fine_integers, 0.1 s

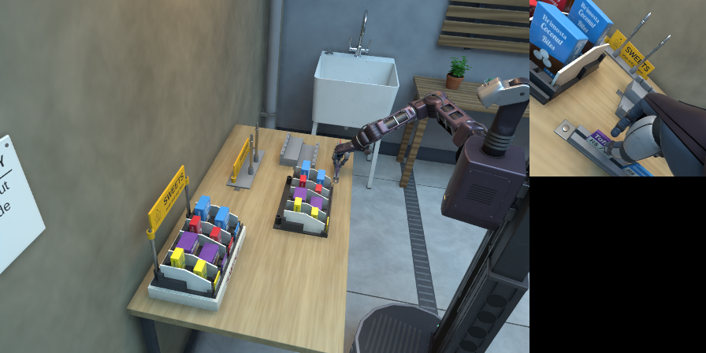R 535 -250 54, 10 2 -99, 96 25 10, 2, tips 12 30 105, 13 51 106, 5 37 62, -8 34 56, -18 32 50. Base. Camera 228 1135 965, 35 -73 -58, -89 -45 4
53453,-25036,5428,18822,24301,1200,154,1211,2993,10510,1285,5138,10590,537,3675,6236,-802,3361,5568,-1794,3236,5026,0,0,0

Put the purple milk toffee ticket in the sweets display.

53396,-25101,4065,18705,24366,1339,0,1311,3693,10510,1385,4438,10590,533,3686,6239,-803,3362,5582,-1779,3238,5029,-5,23,3
